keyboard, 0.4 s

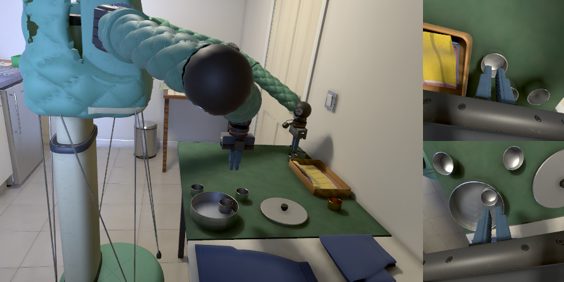R 124 466 972, 0 100 -1, 99 0 14, 9. L 488 569 1462, 0 100 0, -14 0 99, 9. Base. Camera 646, 3 36 93, 100 -9 0

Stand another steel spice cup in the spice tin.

R> d31 f37 w42
